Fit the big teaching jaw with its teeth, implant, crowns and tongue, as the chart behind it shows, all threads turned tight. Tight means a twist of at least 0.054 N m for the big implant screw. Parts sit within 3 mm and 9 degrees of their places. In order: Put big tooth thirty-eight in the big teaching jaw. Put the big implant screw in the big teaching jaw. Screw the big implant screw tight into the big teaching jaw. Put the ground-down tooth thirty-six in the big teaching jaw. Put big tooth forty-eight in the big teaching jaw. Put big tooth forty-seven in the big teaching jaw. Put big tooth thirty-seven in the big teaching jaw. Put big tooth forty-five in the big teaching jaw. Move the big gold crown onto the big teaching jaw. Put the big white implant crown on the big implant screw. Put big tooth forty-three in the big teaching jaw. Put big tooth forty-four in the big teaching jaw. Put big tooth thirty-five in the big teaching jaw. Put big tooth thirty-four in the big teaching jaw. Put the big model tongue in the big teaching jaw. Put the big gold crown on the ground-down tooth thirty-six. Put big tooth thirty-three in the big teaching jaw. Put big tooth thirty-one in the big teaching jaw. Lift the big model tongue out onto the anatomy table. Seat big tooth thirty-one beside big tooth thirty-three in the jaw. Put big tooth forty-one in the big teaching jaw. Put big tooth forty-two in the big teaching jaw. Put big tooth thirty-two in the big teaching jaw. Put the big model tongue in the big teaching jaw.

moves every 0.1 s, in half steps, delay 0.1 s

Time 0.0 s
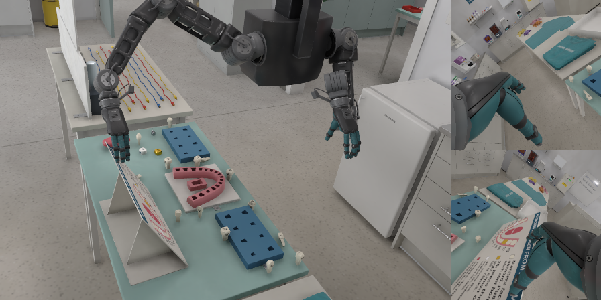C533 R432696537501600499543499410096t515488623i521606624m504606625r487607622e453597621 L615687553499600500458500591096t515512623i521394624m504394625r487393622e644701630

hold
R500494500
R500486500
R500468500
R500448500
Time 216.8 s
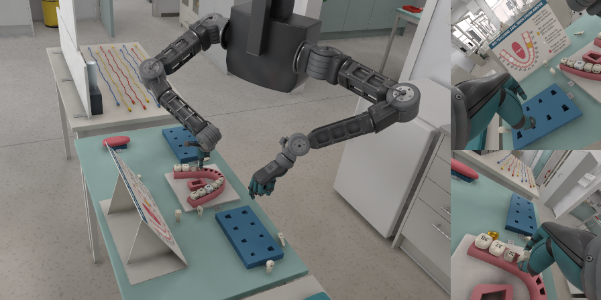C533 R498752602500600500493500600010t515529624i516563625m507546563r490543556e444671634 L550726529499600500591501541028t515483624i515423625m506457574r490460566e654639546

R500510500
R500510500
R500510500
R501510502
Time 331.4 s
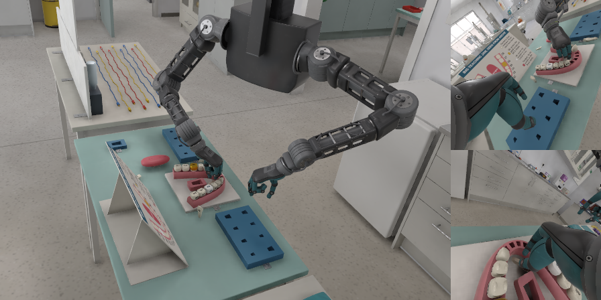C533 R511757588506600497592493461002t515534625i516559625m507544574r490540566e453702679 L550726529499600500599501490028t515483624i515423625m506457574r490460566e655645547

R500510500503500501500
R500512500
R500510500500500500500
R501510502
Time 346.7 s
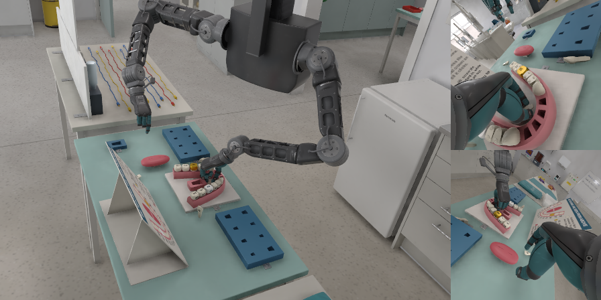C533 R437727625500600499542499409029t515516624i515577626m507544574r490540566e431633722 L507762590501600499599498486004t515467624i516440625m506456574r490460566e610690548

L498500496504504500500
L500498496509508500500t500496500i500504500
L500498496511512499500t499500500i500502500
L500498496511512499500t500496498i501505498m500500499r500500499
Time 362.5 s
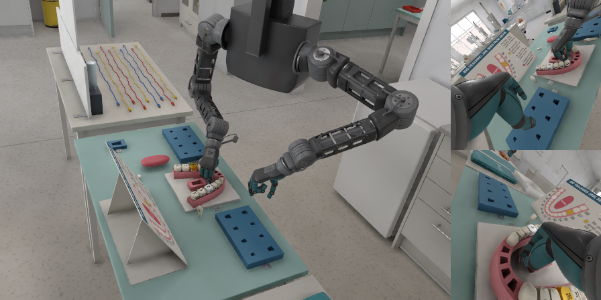C533 R508761584498600491473490404000t514540623i518549625m507544567r490542559e491714701 L550726529499600500600501490029t515484625i515424626m507456575r490460566e655646547

R503502496500524500500t502514496m500501498
R504502496500524500500m500501498
R503502496500524500500
R503502496501524502500
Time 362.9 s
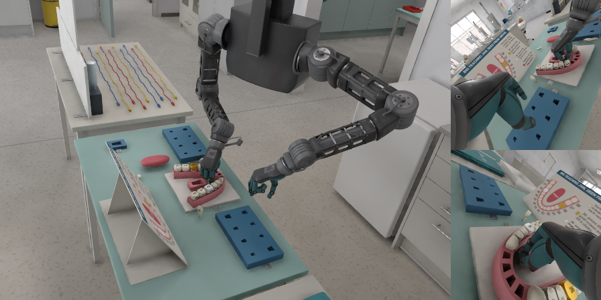C533 R508761584497600491457491410000t515541624i522548625m507545564r490543556e500714700 L550726529499600500600501490029t515484625i515424626m507456575r490460566e655646547

R502504495501524502500t502513495
R502504495500522500500
R500502496500522500500
R499502494500522500500
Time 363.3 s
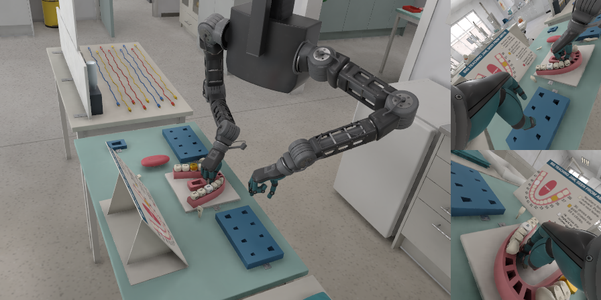C533 R509762583495600492441491420000t514542624i523548625m507545563r490543556e510715696 L550726529499600500600501490029t515484625i515424626m507456575r490460566e655646547

R500502491500520500500
R498502492500520500500
R496502493500518500500
R496502493500516500500t502509497i496491496
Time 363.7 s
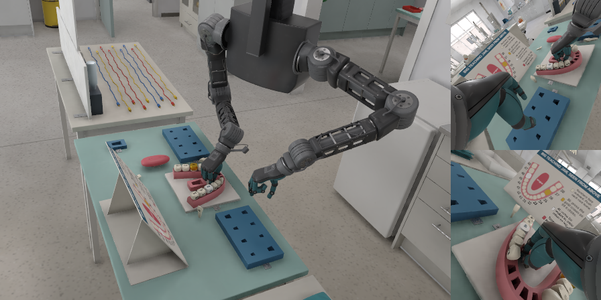C533 R509762581494600493429491430000t514543624i522548625m507545563r490543556e516714693 L550726529499600500600501490029t515484625i515424626m507456575r490460566e655646547

R494502492501514502500t502507498i496494497
R493502495501512502500i497493497
R492502497501508502500t505511496i501491496
R492502502t505513496i501490496
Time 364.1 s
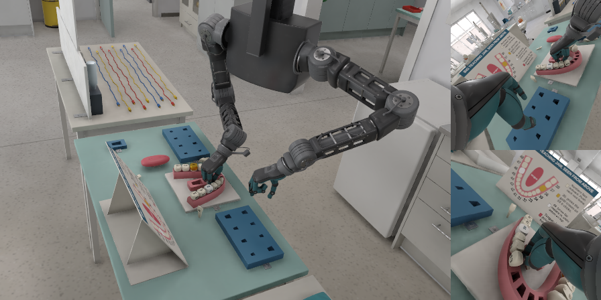C533 R509762580494600494423491437000t511540624i517548624m507545563r490543556e519714690 L550726529499600500600501490029t515484625i515424626m507456575r490460566e655646547

Rt505515495i502489495
Ri502489495
hold
R497500504e487502502
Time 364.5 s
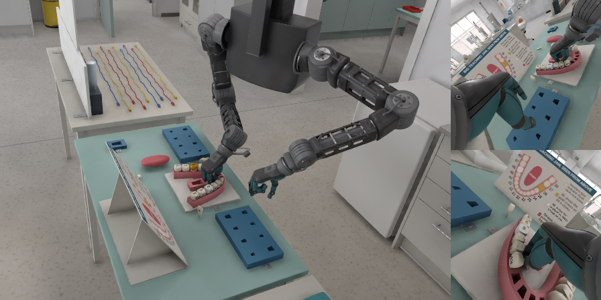C533 R508762580493600494422491438000t511540624i518547624m507545563r490543556e519714690 L550726529499600500600501490029t515484625i515424626m507456575r490460566e655646547

R500498504e480504501
R500490504e479504502
R502482504e478504500
R501470502e472506498
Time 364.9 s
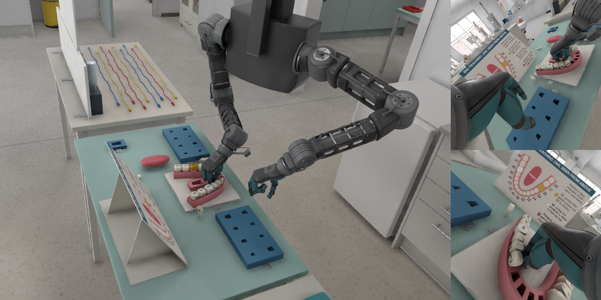C533 R509761580493600494422491438000t510541624i518548624m507545563r490543556e516715690 L550726529499600500600501490029t515484625i515424626m507456575r490460566e655646547

R501464502500498500500t506513495e464508496
R500462500499496498500e456506493
R497466504500488500500e440506497
R493474508500472500500e425502511
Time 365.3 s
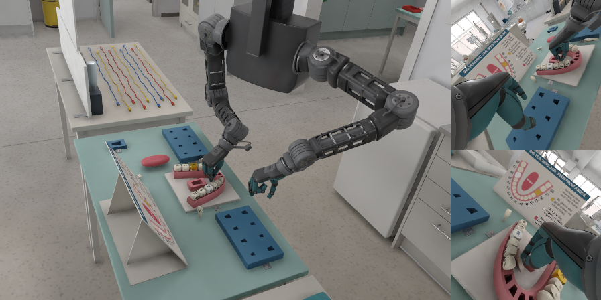C533 R509753581494600494424491436000t510542623i518548625m507545563r490543556e506716689 L550726529499600500600501490029t515484625i515424626m507456575r490460566e655646547

R489484510500456500500e419498525
R488488513502446499500t505508498i500493497m500501498r500501498
R488488513502444499500t504502499i500499499m500500499r500500499
R488488511500448500500m500499502r500499502
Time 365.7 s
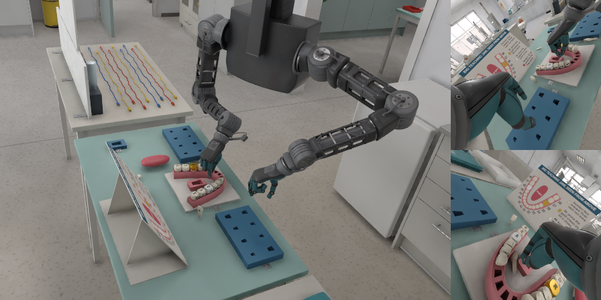C533 R507750583495600493444491417000t510542623i517549625m507545563r490543556e493716693 L550726529499600500600501490029t515484625i515424626m507456575r490460566e655646547

R489490510500452500500t504502499i501498499m500499504r500498504
R490492507499460498500m500499504r500499504
R494494505499470498500m500500503
R497498504500484500500t503502499r500500502
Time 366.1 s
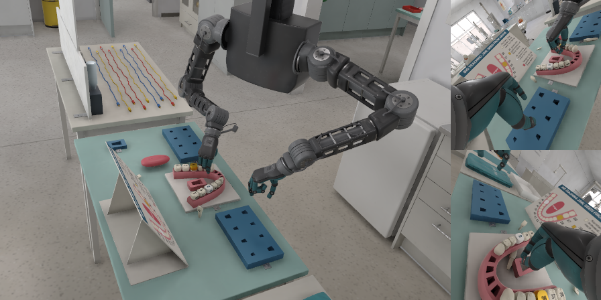C533 R505747585498600491479491403000t511541623i518550625m507544566r490542559e475711697 L550726529499600500600501490029t515484625i515424626m507456575r490460566e655646547

Rm500500502
Ri501498500
hold
R498500501502498499500
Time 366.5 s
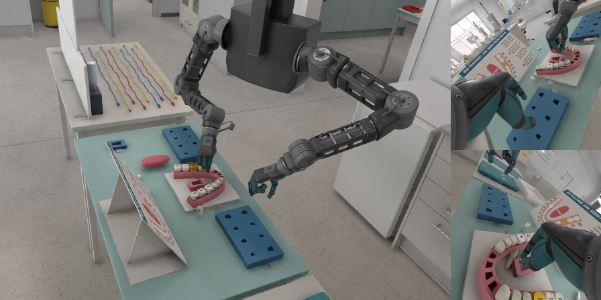C533 R505747585498600491483491402000t512540623i518550625m507544568r490542560e474711697 L550726529499600500600501490029t515484625i515424626m507456575r490460566e655646547

R499506503504490498500
R498512505506480499500
R497522513513466500500
R498528514516458501500
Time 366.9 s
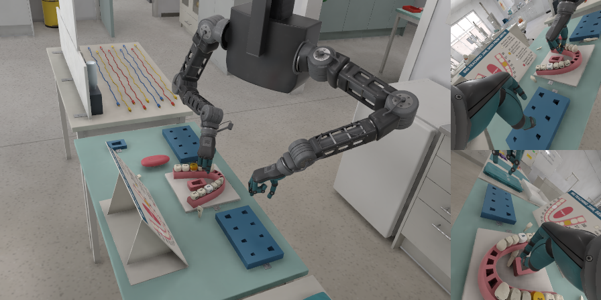C533 R505748586499600493490493401000t512540623i519550625m507544568r490542560e471709697 L550726529499600500600501490029t515484625i515424626m507456575r490460566e655646547

R497530513515458499500
R499530512513466498500
R499532507508480498500
R502532504504492500500e490496494
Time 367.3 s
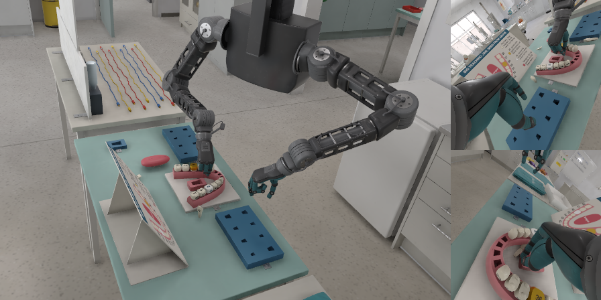C533 R504754589499600503519504402000t512540623i519550625m507544568r490542560e461706693 L550726529499600500600501490029t515484625i515424626m507456575r490460566e655646547

R501526502
R500516500500500500500
hold
hold
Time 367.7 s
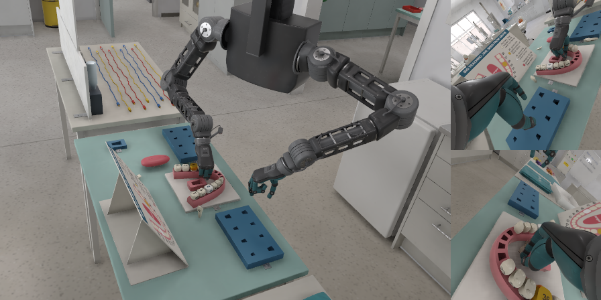C533 R504760589499600505522505403000t512540623i519550625m507544568r490542560e460705692 L550726529499600500600501490029t515484625i515424626m507456575r490460566e655646547

hold
R500502500
R500504500
R500506500
R500510500
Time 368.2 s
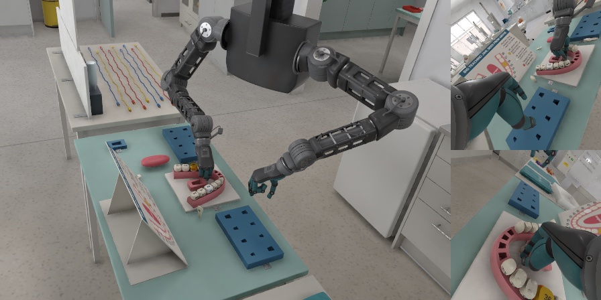C533 R505760589499600505522505403000t512540623i519550625m507544568r490542560e460705692 L550726529499600500600501490029t515484625i515424626m507456575r490460566e655646547

R500512500
R500510500
R502508499498500501500
R504504498498504501500
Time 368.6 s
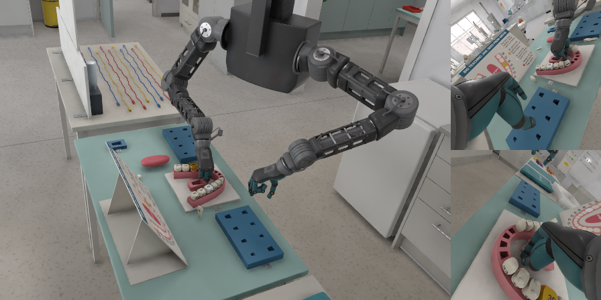C533 R505762589499600505522505403000t512540623i519550625m507544568r490542560e461705692 L550726529499600500600501490029t515484625i515424626m507456575r490460566e655646547

R505502497500510500500t502502499
R507502496500512500500
R508500494500512500500
R508500494500514500500
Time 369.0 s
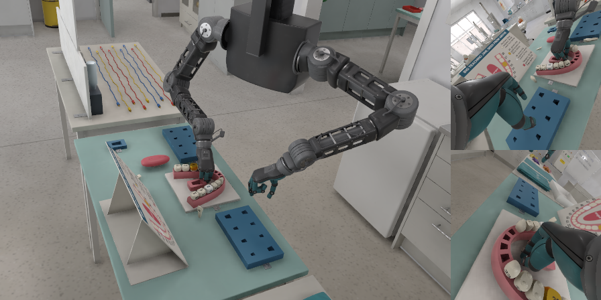C533 R506763589499600505517505402000t512539623i519549625m507544568r490542560e463707693 L550726529499600500600501490029t515484625i515424626m507456575r490460566e655646547

R506500495500516500500
R507500496500520500500
R507502496500522500500
R507502496500522500500
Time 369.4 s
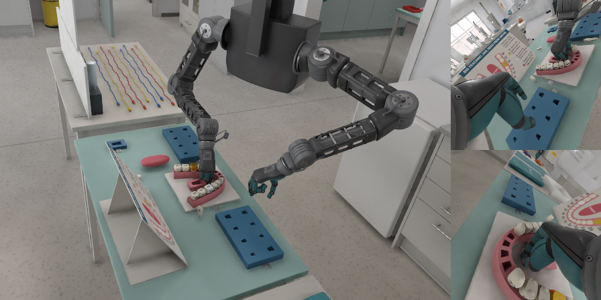C533 R507763587500600505503505400000t512540623i519549625m507544568r490542560e470710693 L550726529499600500600501490029t515484625i515424626m507456575r490460566e655646547

R505500497500520500500
R505500497500520500500
R504500496500520500500
R504500496500522500500
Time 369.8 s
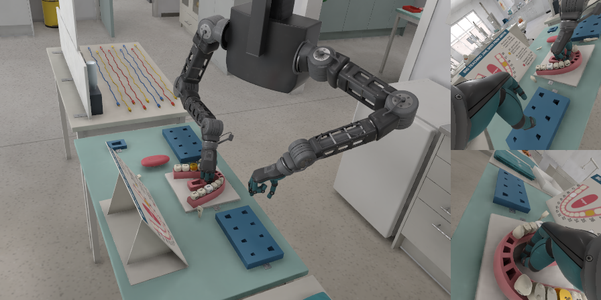C533 R508763587502600505488505401000t512539623i519549625m507544568r490542560e476712693 L550726529499600500600501490029t515484625i515424626m507456575r490460566e655646547

R504500496501522502500
R505500497501520502500
R504500498498514501500
R500500500498508501500
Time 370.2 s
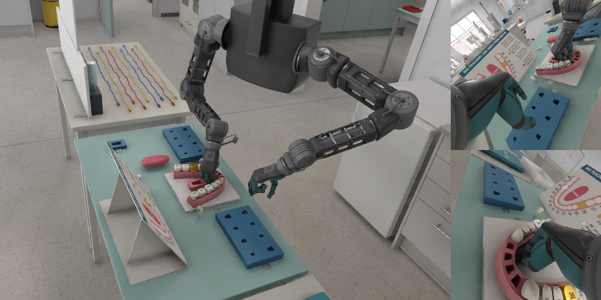C533 R509763586502600505473505404000t512540623i519549625m507544568r490542560e482714693 L550726529499600500600501490029t515484625i515424626m507456575r490460566e655646547

hold
hold
R500494500
R500488500
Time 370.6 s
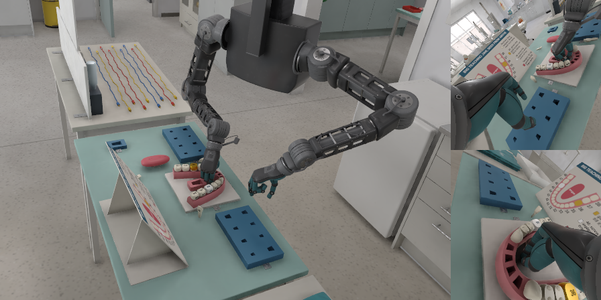C533 R509763586502600504471505404000t512540623i519549625m507544568r490542560e483714693 L550726529499600500600501490029t515484625i515424626m507456575r490460566e655646547

R498478501
R496470502
R495464503
R491464500498502501500
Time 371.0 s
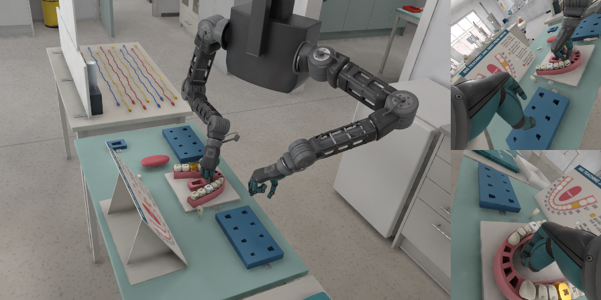C533 R509758586502600504471504404000t512540623i519549625m507544568r490542560e482714694 L550726529499600500600501490029t515484625i515424626m507456575r490460566e655646547

R486462498496506502500t502502500i500500499
R481464498494506501500t502501500i500501500
R484472499494506501500m500500501r500499501
R488480499e491498500
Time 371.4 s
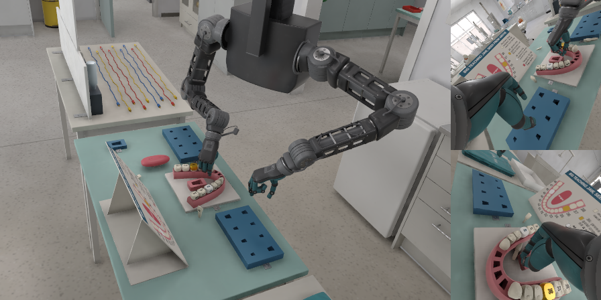C533 R506750586501600501468501405000t512540623i519551625m507544568r490542560e482713695 L550726529499600500600501490029t515484625i515424626m507456575r490460566e655646547

Rm500500501r500499501
Rm500500501r500500501
R500500500t502501500i499499500r500500501
Rm500500501r500500501
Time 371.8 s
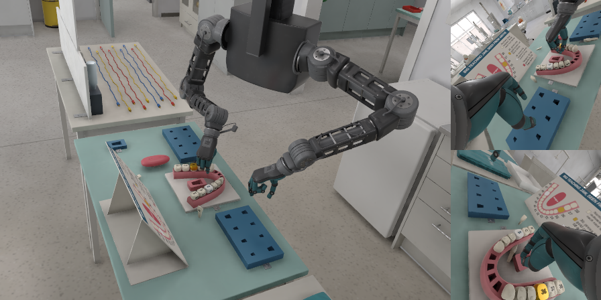C533 R505748586501600500467500406000t512540623i519551625m507544569r490541562e480713694 L550726529499600500600501490029t515484625i515424626m507456575r490460566e655646547

R500500500500502500500i500499500
R503502496502506499500t502499501i500501500m500500502r500500501
R506506495504512498500t502495501i500507501m500499503r500500503
R511508490505520497500t502493501i499511501m500500504r500500503
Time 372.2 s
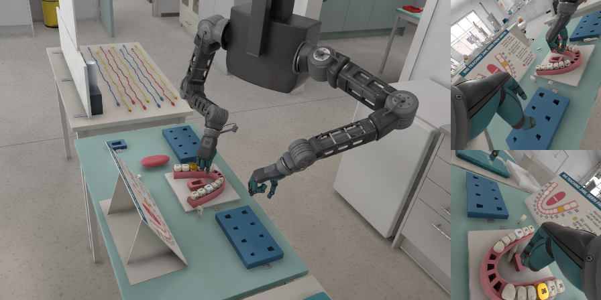C533 R505748586501600501464501407000t513538624i518550625m507544571r490541563e483714693 L550726529499600500600501490029t515484625i515424626m507456575r490460566e655646547

R514510488508528498500i499512501
R517512485510530497500t500497500i498509500r500500501
R515516486509530495500i498504498e529508461
R508518489507522496500e504502469
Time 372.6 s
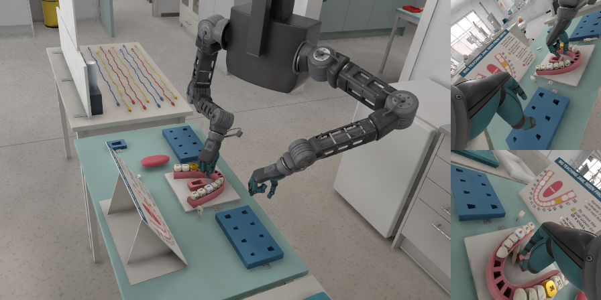C533 R508751583505600506447508416005t515532624i517561626m507544574r490541566e492716686 L550726529499600500600501490029t515484625i515424626m507456575r490460566e655646547

R502520495504510498500t500501500i499500499e491500482
R502522499502504499500e493498495
R503524501
R500518500
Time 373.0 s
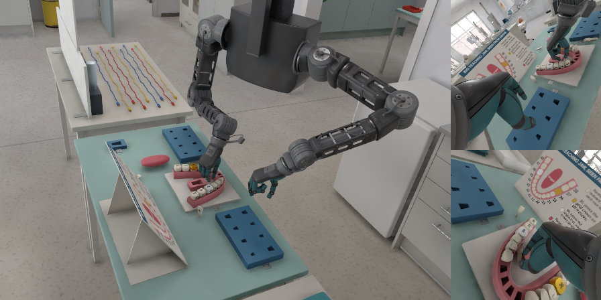C533 R509755582507599509440511421004t515533624i516561625m507544575r490541566e490716684 L550726529499600500600501490029t515484625i515424626m507456575r490460566e655646547

R500512500
R498506501
hold
hold
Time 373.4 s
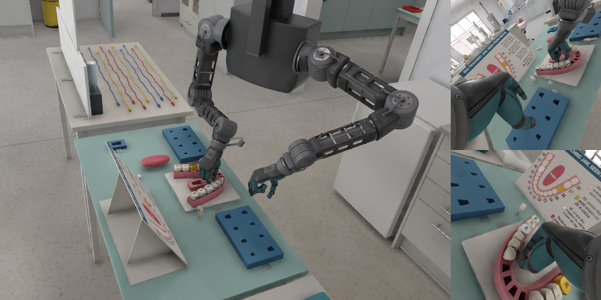C533 R509758582507599509440511421004t515533624i516561625m507544575r490541566e491716684 L550726529499600500600501490029t515484625i515424626m507456575r490460566e655646547

hold
R500502500
R502504499
R502506499
R502508499498498501500
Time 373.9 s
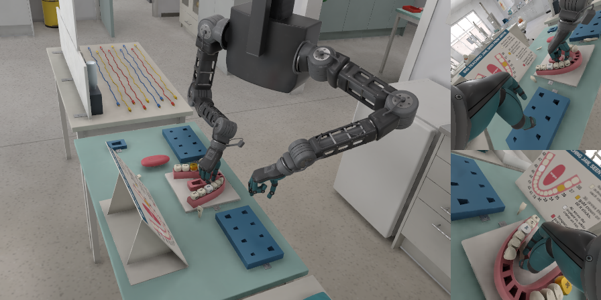C533 R509758582507599509440511421004t515533624i516561625m507544575r490541566e491716684 L550726529499600500600501490029t515484625i515424626m507456575r490460566e655646547

R499508498498500501500
R496506497500504500500
R496502493500506500500
R495500491500508500500
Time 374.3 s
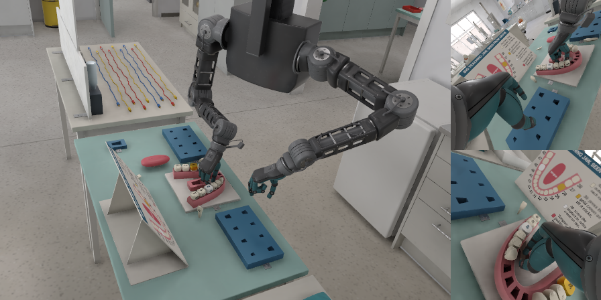C533 R509760582507599508439510421004t515533624i516561625m507544575r490541566e491716684 L550726529499600500600501490029t515484625i515424626m507456575r490460566e655646547

R494500492500510500500
R494500492500508500500
R494500492500508500500
R493500490500508500500i500500501
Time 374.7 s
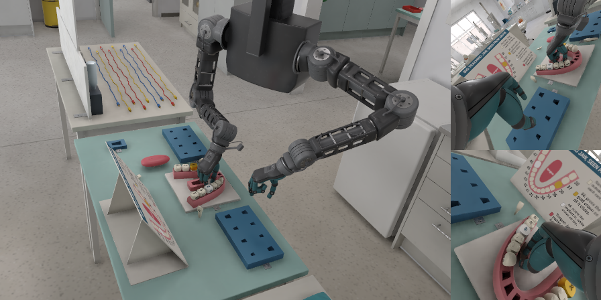C533 R508760580507599508434510426004t515533624i516560625m507544575r490541566e493716682 L550726529499600500600501490029t515484625i515424626m507456575r490460566e655646547

R493500490500508500500
R494500492500506500500i500501501
R492500493500506500500
R492500493500506500500
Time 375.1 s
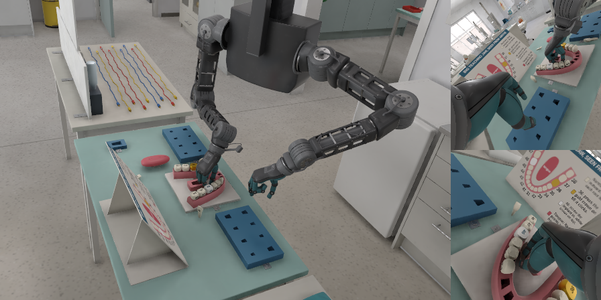C533 R506760578508599507430511429004t515533624i516560626m507544575r490541566e494716680 L550726529499600500600501490029t515484625i515424626m507456575r490460566e655646547

R491500491500506500500
R492500493500506500500
R492500493
R492500493500504500500
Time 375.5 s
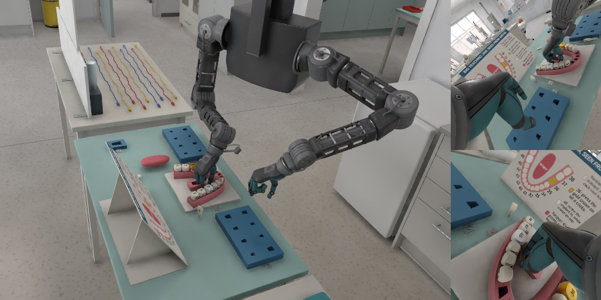C533 R505760576508599507427511432004t515533624i516560626m507544575r490541566e495716679 L550726529499600500600501490029t515484625i515424626m507456575r490460566e655646547

R492500493500506500500e495500489
R494500492500506500500e487500488
R492500493500504500500e482498487
R492500493500504500500e480498488
